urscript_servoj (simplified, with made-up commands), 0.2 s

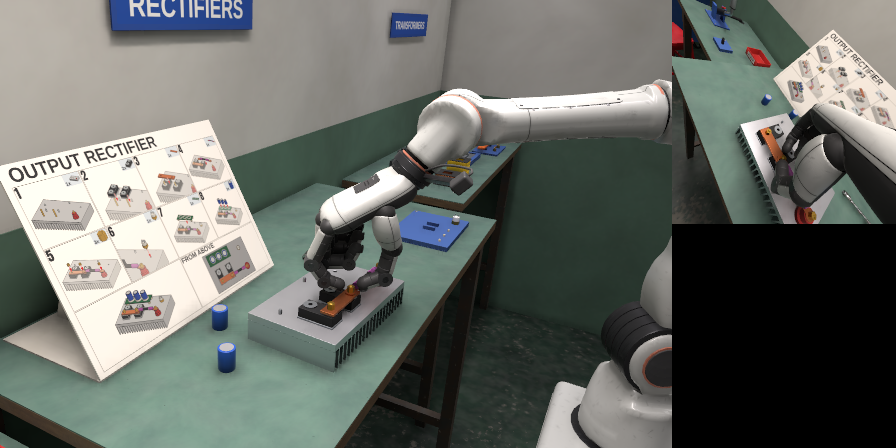R joints -26 -14 112 -8 54 -25, 485 253 73, 0 0 -100, 83 56 0, 5, tips 24 47 155, 25 86 157, 9 61 105, -14 57 94, -31 55 85. Torso joints 256. Base. Camera 155 950 476, 43 -83 -36, -87 -48 6
servoj([-0.4578, -0.2478, 1.9479, -0.1395, 0.9362, -0.4311])
rq_move(245)
set_thumb([0.024, 0.047, 0.155])
set_index([0.025, 0.086, 0.157])
set_middle([0.009, 0.061, 0.105])
set_ring([-0.014, 0.057, 0.094])
set_little([-0.031, 0.055, 0.085])
set_torso([0.256])
set_base([0.000, 0.000, 0.0000])

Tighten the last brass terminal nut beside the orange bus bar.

servoj([-0.4634, -0.2497, 1.9490, -0.1555, 0.9353, -0.4040])
set_index([0.026, 0.086, 0.157])
set_middle([0.009, 0.062, 0.105])
set_little([-0.030, 0.055, 0.085])
set_base([0.000, 0.000, 0.0003])
